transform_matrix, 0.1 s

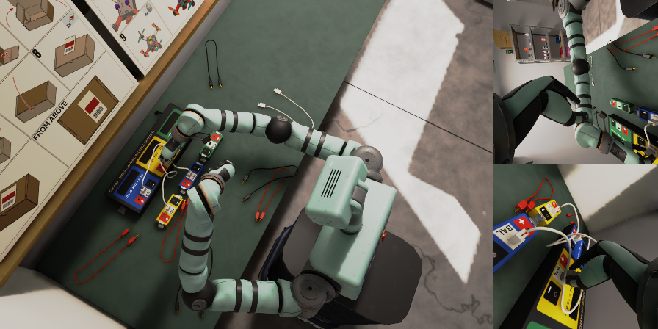R 728 39 73, 31 9 -95, 13 98 13, 6, tips 11 25 105, 13 49 106, 5 38 54. L 518 58 292, 56 -33 -76, 50 87 0, 10, tips 12 -24 105, 12 -56 106, 6 -36 62. Base. Camera 325 413 1333, 11 -36 -93, -88 -47 8
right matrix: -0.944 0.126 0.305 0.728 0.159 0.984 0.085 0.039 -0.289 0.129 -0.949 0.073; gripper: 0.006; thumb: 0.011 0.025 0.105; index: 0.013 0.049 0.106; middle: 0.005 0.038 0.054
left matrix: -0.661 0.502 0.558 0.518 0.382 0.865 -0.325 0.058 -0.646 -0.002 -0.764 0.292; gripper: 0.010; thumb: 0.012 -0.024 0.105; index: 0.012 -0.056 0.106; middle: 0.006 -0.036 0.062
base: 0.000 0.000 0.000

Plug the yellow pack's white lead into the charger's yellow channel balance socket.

right matrix: -0.944 0.135 0.301 0.729 0.169 0.982 0.089 0.039 -0.283 0.135 -0.950 0.067; gripper: 0.000; thumb: 0.014 0.039 0.101; index: 0.015 0.035 0.101; middle: 0.005 0.038 0.053
left matrix: -0.661 0.502 0.558 0.519 0.382 0.865 -0.326 0.058 -0.646 -0.003 -0.764 0.292; thumb: 0.012 -0.024 0.104; middle: 0.006 -0.037 0.061
